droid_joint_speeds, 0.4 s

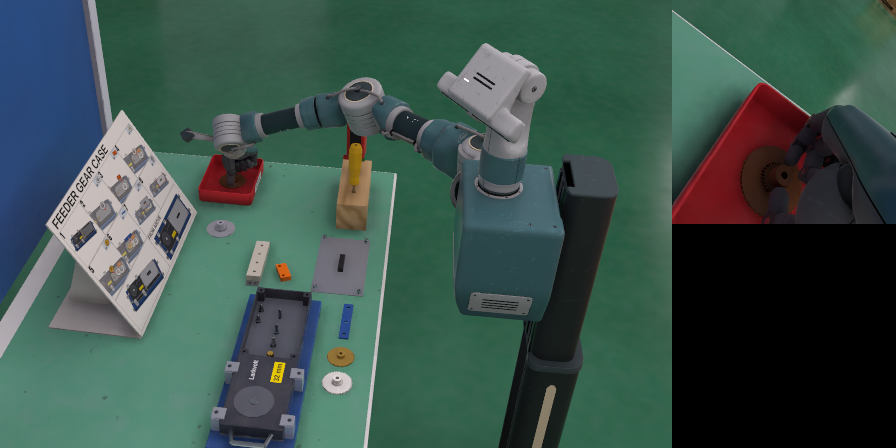R joints 85 48 -109 50 -116 75 -76, 624 -527 11, 1 0 -100, -1 -100 0, 11, tips 18 28 107, 17 66 108, 6 43 74, -10 41 65, -22 40 58. Torso joints 689. Base. Camera 220 1228 1236, 7 -79 -60, -99 -11 3

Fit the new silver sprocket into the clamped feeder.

[0.21, 0.10, 0.02, 0.19, -0.02, 0.19, -0.06, 0.88, 0.000, 0.000, 0.000, 0.000, 0.000, 0.000, 0.000, 0.000, 0.000, 0.000, -0.001, 0.003, 0.000, -0.001, 0.002, 0.000, 0.000, 0.000, 0.000]
